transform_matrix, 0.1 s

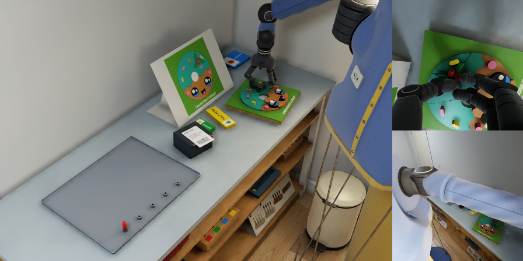R 139 -795 51, 1 -2 -100, -85 53 -2, 0, tips 0 -14 159, 15 14 161, -15 1 155. Camera 851 949 1276, -18 -76 -63, -98 22 1
matrix: -0.529 -0.849 0.006 0.139 -0.848 0.529 -0.024 -0.795 0.018 -0.018 -1.000 0.051; gripper: 0.000; thumb: 0.000 -0.014 0.159; index: 0.015 0.014 0.161; middle: -0.015 0.001 0.155

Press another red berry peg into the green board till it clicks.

matrix: -0.530 -0.848 0.006 0.140 -0.848 0.529 -0.024 -0.796 0.017 -0.018 -1.000 0.048; thumb: 0.000 0.001 0.150; index: 0.015 -0.003 0.152; middle: -0.015 -0.001 0.153
